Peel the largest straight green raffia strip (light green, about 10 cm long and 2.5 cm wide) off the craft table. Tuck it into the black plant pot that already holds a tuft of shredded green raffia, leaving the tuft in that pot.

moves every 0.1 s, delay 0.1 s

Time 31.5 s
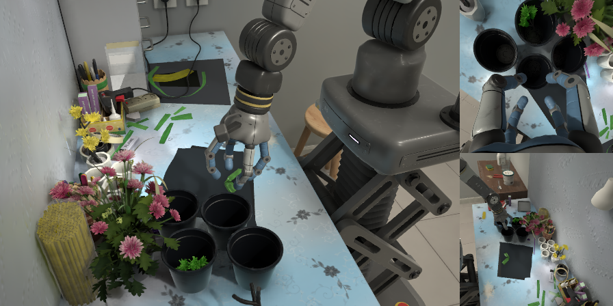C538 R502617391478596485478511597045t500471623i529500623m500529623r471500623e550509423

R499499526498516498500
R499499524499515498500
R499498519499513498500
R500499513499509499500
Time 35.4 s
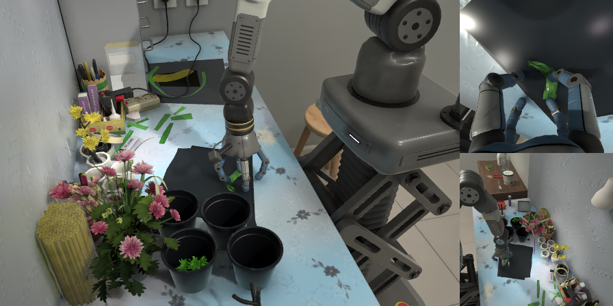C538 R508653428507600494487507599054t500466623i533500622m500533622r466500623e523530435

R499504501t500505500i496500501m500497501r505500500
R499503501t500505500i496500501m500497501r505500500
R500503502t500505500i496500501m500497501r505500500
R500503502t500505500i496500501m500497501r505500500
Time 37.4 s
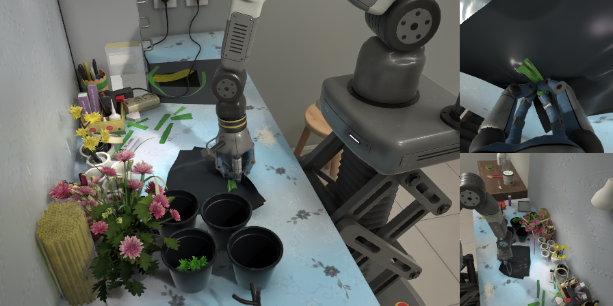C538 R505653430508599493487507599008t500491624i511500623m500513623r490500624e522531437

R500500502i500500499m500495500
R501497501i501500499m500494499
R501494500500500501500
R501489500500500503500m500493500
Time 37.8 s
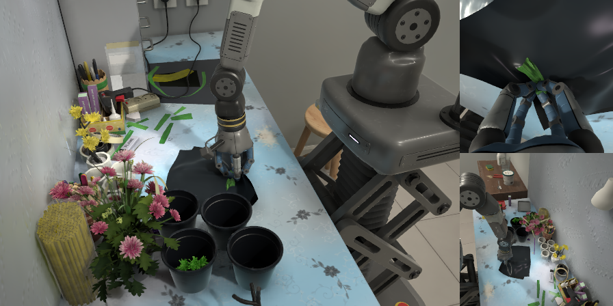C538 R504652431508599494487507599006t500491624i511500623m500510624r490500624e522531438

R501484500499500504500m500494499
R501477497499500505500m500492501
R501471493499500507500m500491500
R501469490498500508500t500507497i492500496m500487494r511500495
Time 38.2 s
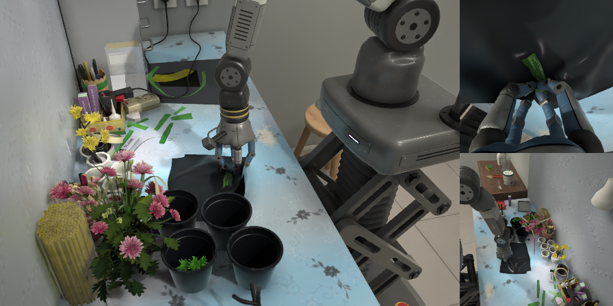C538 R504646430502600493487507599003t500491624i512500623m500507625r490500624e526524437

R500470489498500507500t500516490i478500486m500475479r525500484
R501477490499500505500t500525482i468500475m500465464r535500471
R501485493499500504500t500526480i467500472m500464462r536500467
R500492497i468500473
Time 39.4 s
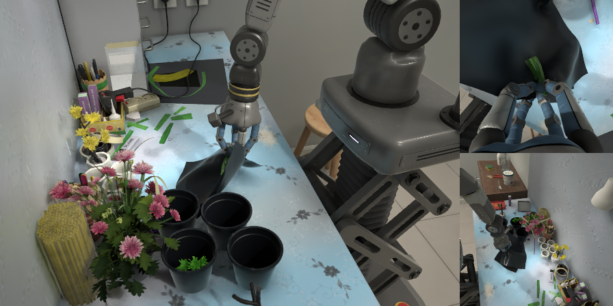C538 R504632424490599490486508599000t500492623i508500621m500504625r492500623e538513436

hold
hold
hold
hold
hold
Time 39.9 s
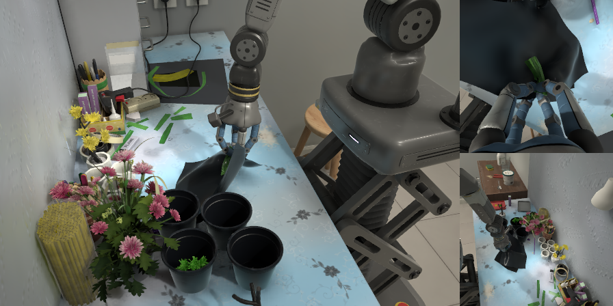C538 R504632424490599490486508599000t500492623i508500621m500504625r492500623e538513436

hold
hold
hold
hold
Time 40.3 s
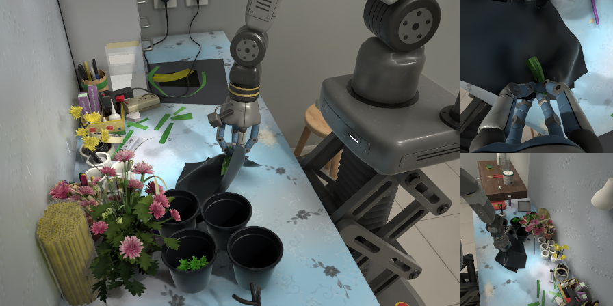C538 R504632424490599490486508599000t500492623i508500621m500504625r492500623e538513436

hold
hold
R501500502
R502504505501500499500
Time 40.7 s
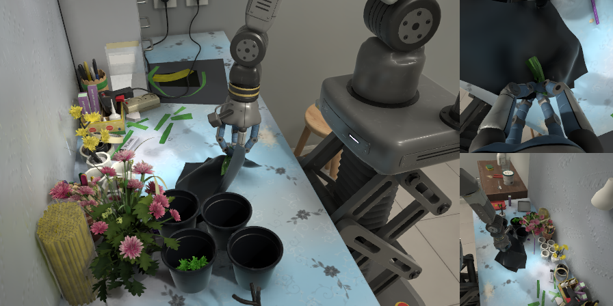C538 R504632424490599490486508599000t500492623i508500621m500504625r492500623e538513436

R503509508501500498500
R503513509501500497500
R504515510502500496500
R504516509502500496500
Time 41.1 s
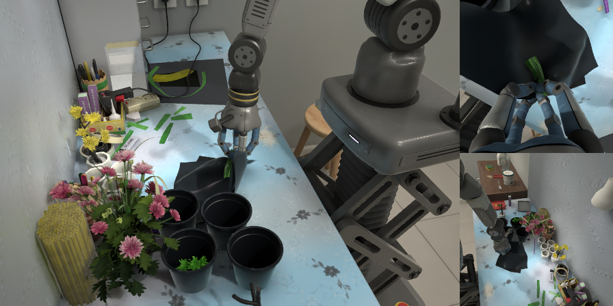C538 R505637428494599492486507599000t500492623i508500621m500504625r492500623e535516437

R504517508501500496500
R504518507501500496500
R504517505502500497500
R504515504502500497500r535500468
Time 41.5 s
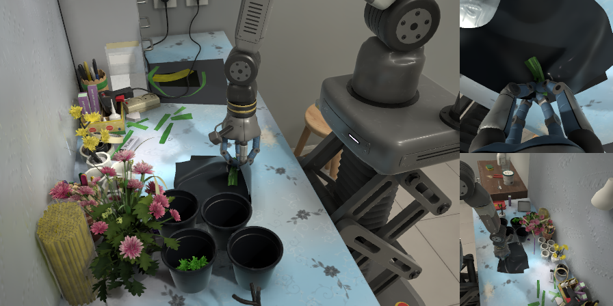C538 R507645431500600494486506599000t500492623i508500621m500504625r492500623e528522437

R503512503501500497500
R502507502
hold
hold
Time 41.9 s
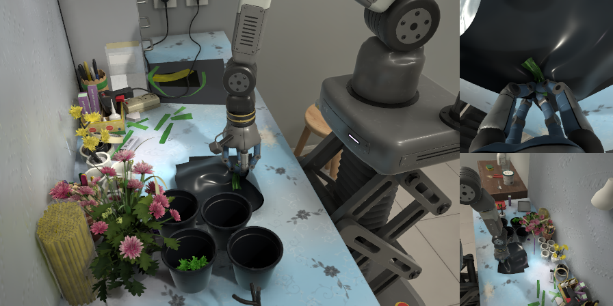C538 R508650431503600496487505599000t500492623i508500621m500504625r492500623e525527437

hold
hold
hold
hold
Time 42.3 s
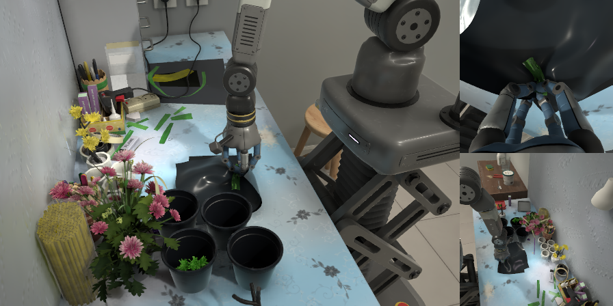C538 R508650431503600496487504599000t500492623i508500621m500504625r492500623e525527437

hold
hold
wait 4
Rr506500495
Rr494500500
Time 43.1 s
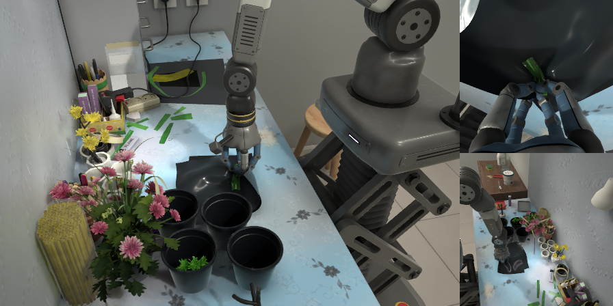C538 R508650431503600496487504599000t500492623i508500621m500505625r492500623e525527437

Rr494500500
Rr493500500
Rr493500499
Rr493500499
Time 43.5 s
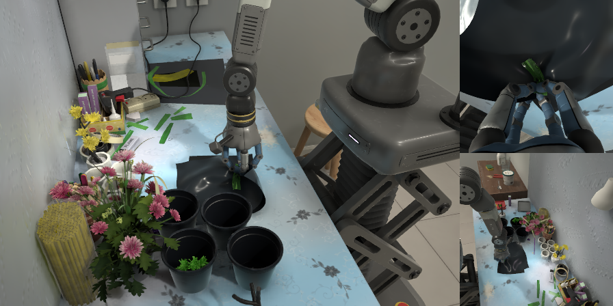C538 R508650431503600496487504599000t500493622i508500621m500505624r486500623e525527437

Rr493500499
Rr491500500
Rr490500501
Rr489500501
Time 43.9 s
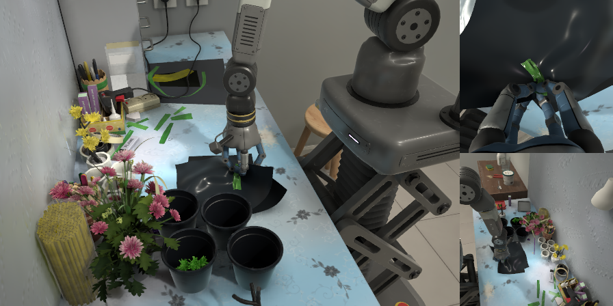C538 R508650431503600496487504599000t500493622i508500621m500505624r478500622e525527437

Rr489500501
Rr489500500
Rr491500500
hold
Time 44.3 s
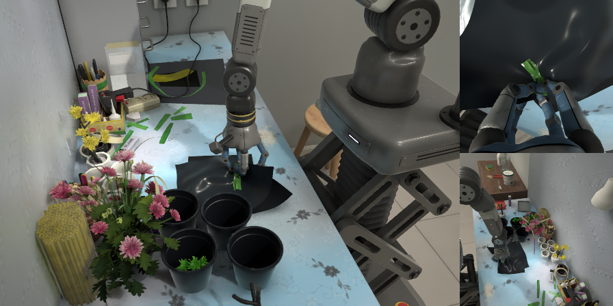C538 R508650431503600496487504599000t500493622i508500621m500505624r466500623e525527437

hold
hold
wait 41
Rt500512491r490500500
Rt500489500r487500500
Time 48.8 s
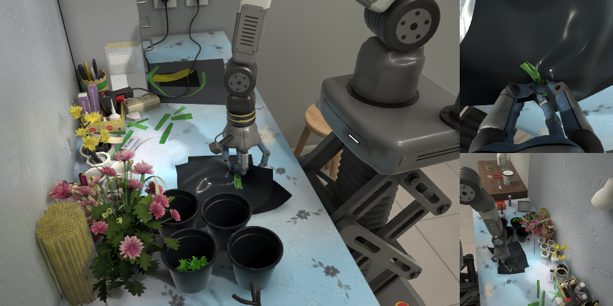C538 R508650431503600496487504599000t500493622i507500621m500505624r460500623e525527437

Rr488500500
Rt500486502
hold
hold
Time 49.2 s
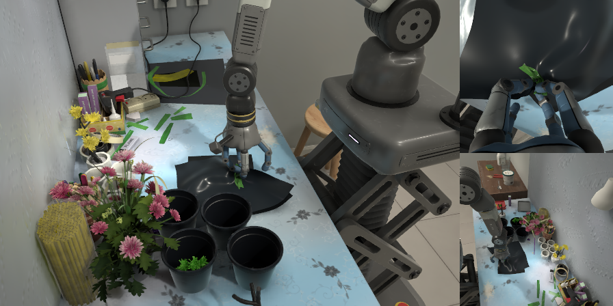C538 R508650431503600496487504599011t500481623i507500620m500505624r448500623e525527437

hold
hold
hold
hold
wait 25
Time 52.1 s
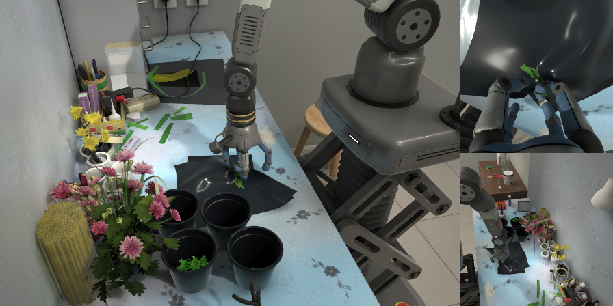C538 R508650431503600496487504599013t500478623i507500620m500505624r447500623e525527437

hold
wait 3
R501493501500504501500
R501488501500508501500
R501485501499510502500
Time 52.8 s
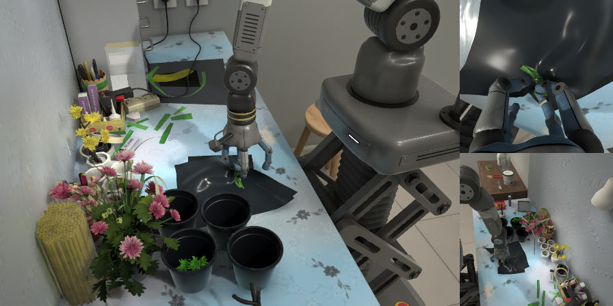C538 R508648432502600496491504599013t500478623i507500620m500505624r447500623e525526437

R501484500499511502500
R501485500500510501500
R501488501500508501500
R501493501499505501500
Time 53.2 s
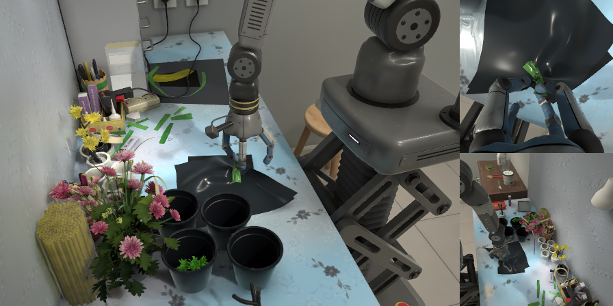C538 R508642431499600495506505600013t500478623i507500620m500505624r447500623e530520437

R501497501
hold
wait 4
Rt500509502r515500500
Rr509500502
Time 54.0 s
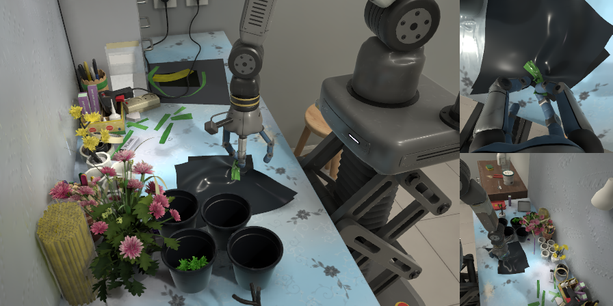C538 R508641431499600495509506599013t500478623i507500620m500505624r447500623e531519438

Rt500511500r507500503
Rt500509498r506500503
Rr509500502
Rr511500500
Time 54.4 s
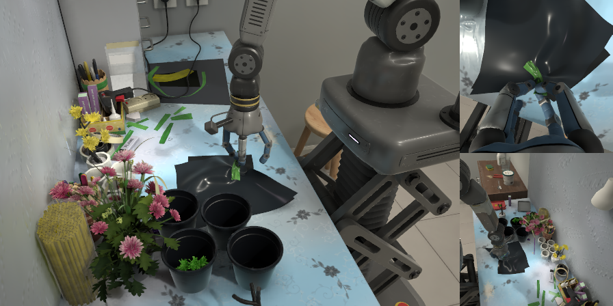C538 R508641431499600495509506599002t500490624i507500620m500505624r457500626e531519438

Rr512500499
Rr512500499
Rr511500499
Rr510500499
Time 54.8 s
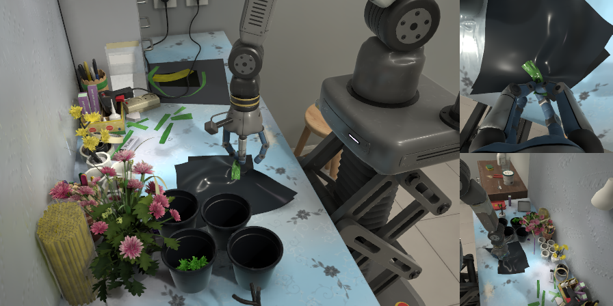C538 R508641431499600495509506599000t500491624i507500620m500505624r470500626e531519438

Rr511500498
Rr511500498
hold
hold
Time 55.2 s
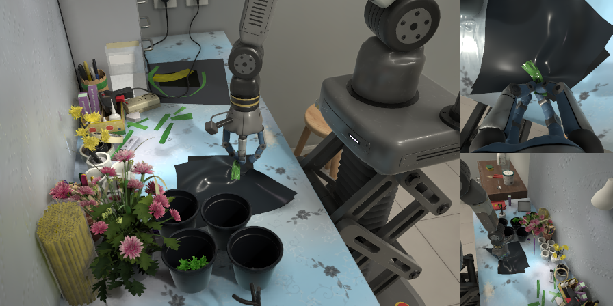C538 R508641431499600495509506599000t500491624i507500620m500505624r482500624e531519438

hold
hold
hold
Rr502500500
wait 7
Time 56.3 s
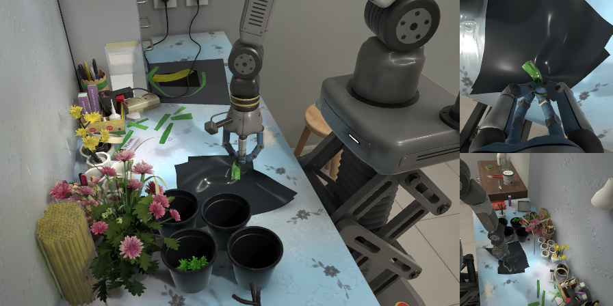C538 R508641431499600495509506599000t500491624i507500620m500505624r488500623e531519438

hold
R500498500500501500500
R499491499500503502500
R497482498499505504500
R495472494498508506500
R493465489498510507500
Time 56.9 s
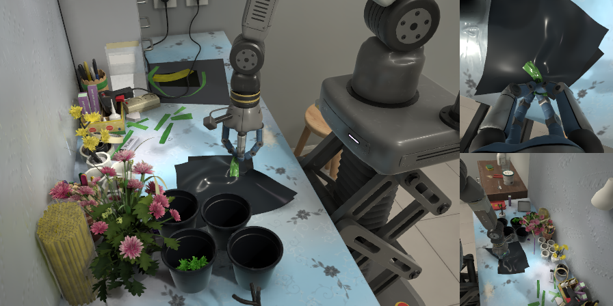C538 R507637431496600494513506599000t500491624i507500620m500505624r488500623e534516438

R492465481498511508500
R492470473497511507500
R491477466498509504500
R491484461499506501500
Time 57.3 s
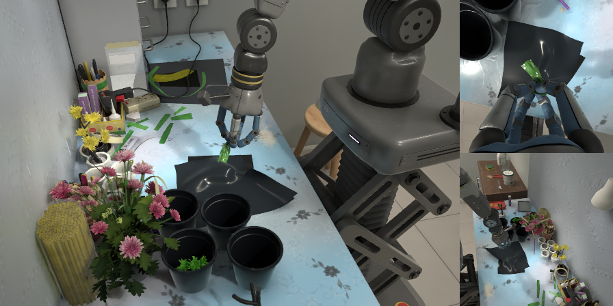C538 R503623423484598493527511596000t500491624i507500620m500505624r488500623e546508436

R493491458499505500500
R494495457498505500500
R494498458498505500500
R493499458499505500500
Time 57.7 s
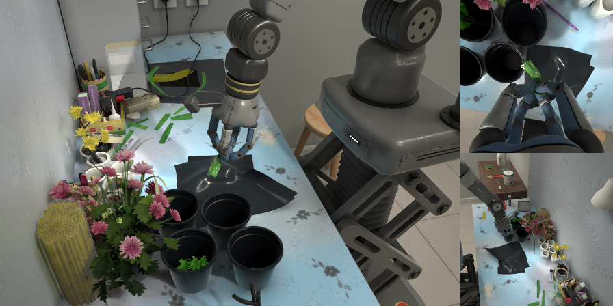C538 R499619404482598493535513593000t500491624i507500620m500505624r488500623e547509428

R493500458499505499500
R492502458499504499500
R492503460498504500500
R492503464498504501500
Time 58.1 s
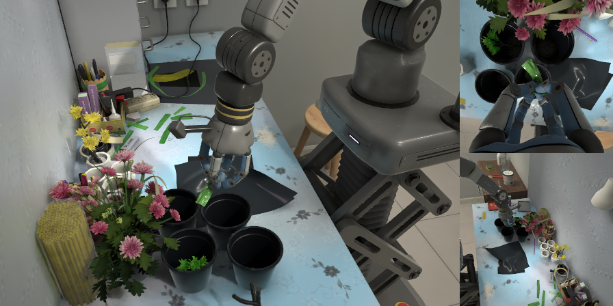C538 R496619385483598494541513590000t500491624i507500620m500505624r488500623e544515418

R494503473499503500500
R496502482499502500500
R498500492
hold
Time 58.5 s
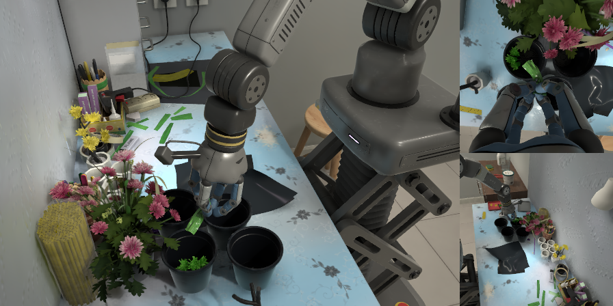C538 R493621372482598494546514588000t500491624i507500620m500505624r488500623e542521411

hold
hold
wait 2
R500499502
hold
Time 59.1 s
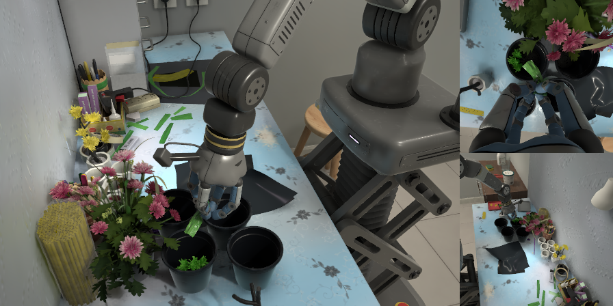C538 R493621372482598493546514588000t500491624i507500620m500505624r488500623e542521411

hold
hold
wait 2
R498504500
R495511498
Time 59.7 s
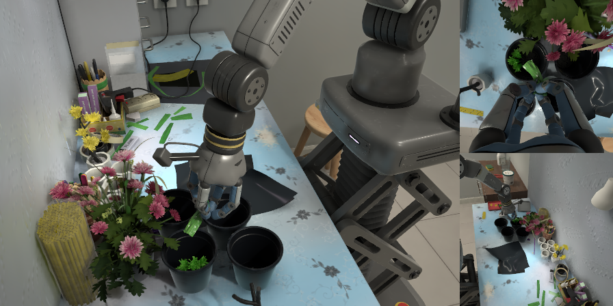C538 R492622372482598493546514588000t500491624i507500620m500505624r488500623e542521411

R492516497
R492517496
R493517495
R495515495
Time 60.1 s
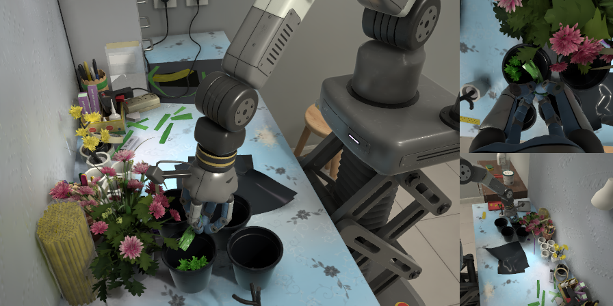C538 R489629370482598494546514588000t500491624i507500620m500505624r488500623e538526408

R497513495
R498511495
R498510496
R498508497
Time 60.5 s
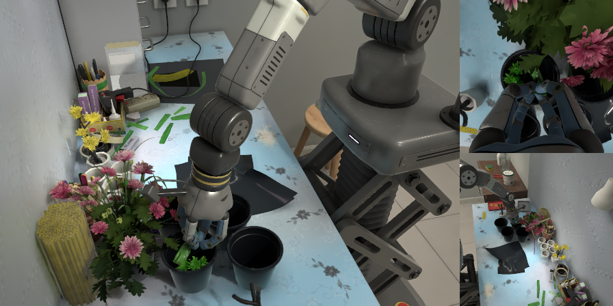C538 R487635367482598494546514588000t500491624i507500620m500505624r488500623e535532405

R499504499
hold
R501499501
hold
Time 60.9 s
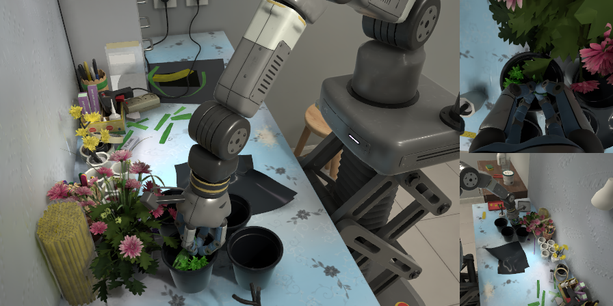C538 R487637366482598493546514588000t500491624i507500620m500505624r488500623e535535404

hold
hold
hold
R502497501t500496499i482500489m500474477r499500500
R503494501t500487499i515500504m500505495r493500500
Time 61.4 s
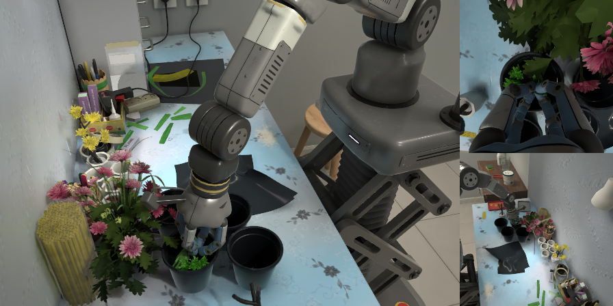C538 R487637366482598493546514588000t500491624i507500620m500505624r488500623e535535404

R504491502t500486498i517500504m500520497
R504489502t500492500i519500505m500522497
R504486501t500499500i510500502m500517501
R505483501i501500500m500504502r498500500
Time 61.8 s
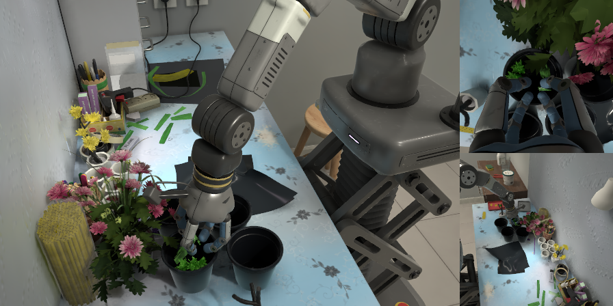C538 R488634366482598493546514588025t500479622i520500623m500517621r483500623e536532405

R507480502i496500499m500497502
R508478502499499501500
R510476502498498502500
R513476502497496502500
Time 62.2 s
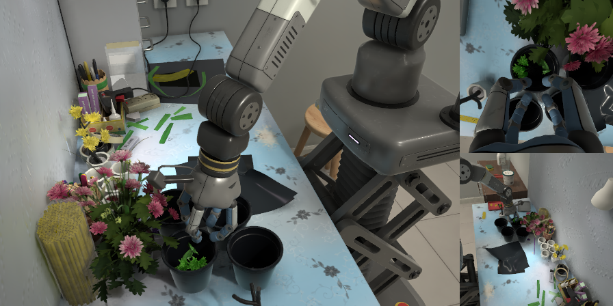C538 R491626367481598493545515588027t500480623i521500623m500521623r481500623e540526407

R516478502497495502500i499500500m500499500
R517480502497496503500
R514486501497497502500
R509492501498498501500
